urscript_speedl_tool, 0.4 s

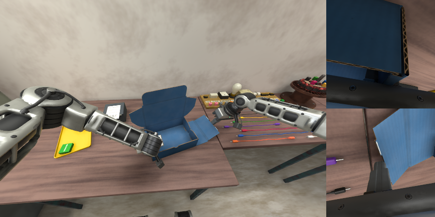R 288 488 396, -27 94 19, -94 -21 -26, 0. L -75 514 280, -17 85 49, -94 0 -33, 9. Base. Camera 537, 0 69 72, 100 0 0

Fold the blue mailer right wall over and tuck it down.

speedl(in_tool([-0.018, 0.061, -0.069, -0.65, 0.05, 0.07]), a=5) # right
rq_move(255) # right
speedl(in_tool([0.000, 0.000, 0.000, 0.00, 0.00, 0.00]), a=5) # left
rq_move(255) # left
set_base([0.000, 0.000, 0.000])
